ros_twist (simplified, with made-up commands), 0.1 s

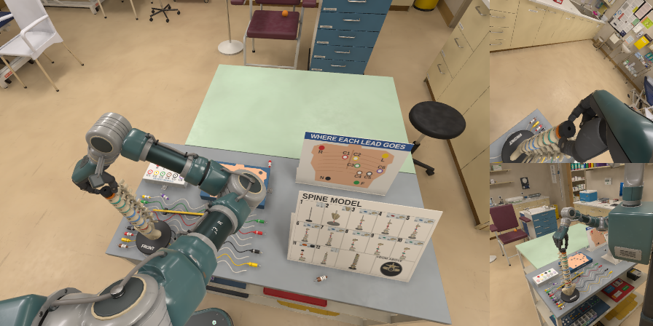R 425 11 395, 0 1 -100, 9 100 1, 18, tips 16 23 124, 15 69 126, 7 44 70, -10 41 62, -21 40 56. Base. Camera 20 -324 969, 57 -8 -82, -20 -98 -5

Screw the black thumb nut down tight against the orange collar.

twist: {linear: {x: 0.000, y: 0.000, z: 0.000}, angular: {x: 0.00, y: 0.00, z: 0.00}}
gripper: {position: 0.014}
thumb: {thumb_x: -0.065, thumb_y: 0.030, thumb_z: -0.002}
index: {index_x: 0.056, index_y: -0.035, index_z: -0.003}
middle: {middle_x: 0.000, middle_y: 0.000, middle_z: 0.000}
ring: {ring_x: 0.000, ring_y: 0.000, ring_z: 0.000}
little: {little_x: 0.000, little_y: 0.000, little_z: 0.000}
cmd_vel: {linear: {x: 0.000, y: 0.000}, angular: {z: 0.00}}
